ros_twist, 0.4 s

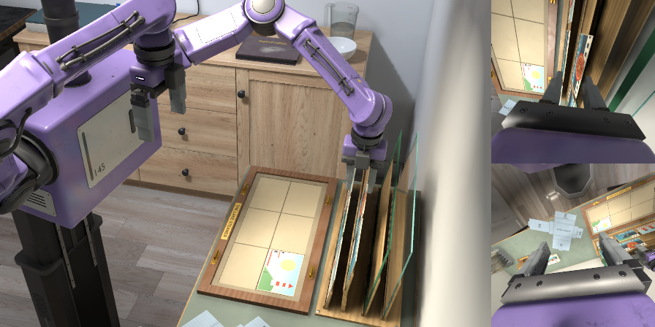R 291 -44 504, 0 0 -100, 0 100 0, 94. L 576 318 197, 0 0 -100, 98 21 0, 40. Base. Camera 837 -778 1068, -37 72 -59, 89 45 -1

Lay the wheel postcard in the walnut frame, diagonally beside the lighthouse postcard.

right_twist: {linear: {x: 0.000, y: 0.000, z: 0.000}, angular: {x: 0.00, y: 0.00, z: 0.00}}
right_gripper: {position: 0.094}
left_twist: {linear: {x: 0.004, y: 0.002, z: -0.075}, angular: {x: 0.00, y: 0.00, z: 0.00}}
left_gripper: {position: 0.040}
cmd_vel: {linear: {x: 0.000, y: 0.000}, angular: {z: 0.000}}
